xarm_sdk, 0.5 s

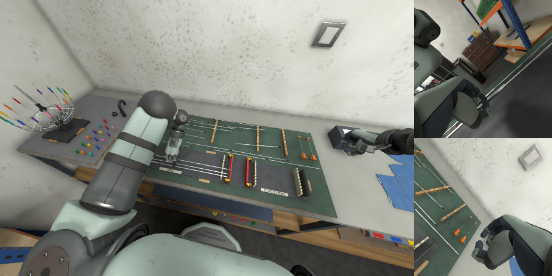R 489 -400 219, 1 2 -100, 100 0 1, 3, tips 15 28 90, 15 51 92, 5 37 62, -9 34 56. L 406 247 57, -17 12 -98, 99 5 -16, 0, tips 15 -33 91, 16 -44 92, 5 -36 59, -8 -34 52. Base. Head 12 52. Camera 128 14 626, 60 13 -79, 21 -98 0
right.set_servo_cartesian([489.3, -399.9, 219.0, 179.7, -0.9, 90.2])
right.set_gripper_position(34)
right.move_thumb(14.6, 27.8, 90.3)
right.move_index(15.0, 50.6, 91.6)
right.move_middle(5.2, 36.8, 62.5)
right.move_ring(-8.6, 34.1, 55.9)
left.set_servo_cartesian([406.3, 247.1, 56.6, -170.6, -7.4, 91.6])
left.set_gripper_position(0)
left.move_thumb(14.6, -32.8, 90.8)
left.move_index(15.7, -44.4, 92.0)
left.move_middle(5.2, -36.2, 59.2)
left.move_ring(-8.3, -34.0, 52.2)
base.move(0.0, 0.0, 0.0)
head.move(12.0, 51.9)

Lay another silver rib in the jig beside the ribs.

right.set_servo_cartesian([489.2, -399.8, 218.9, 179.7, -0.8, 90.1])
right.set_gripper_position(31)
right.move_thumb(14.5, 28.0, 90.3)
right.move_index(14.6, 50.7, 91.7)
right.move_middle(5.2, 36.8, 62.6)
right.move_ring(-8.6, 34.1, 56.0)
left.set_servo_cartesian([406.3, 247.9, 61.1, -178.3, -7.6, 95.4])
left.set_gripper_position(6)
left.move_thumb(14.5, -34.9, 89.5)
left.move_index(16.0, -43.2, 90.9)
left.move_middle(5.1, -36.1, 59.1)
left.move_ring(-8.3, -34.0, 52.1)
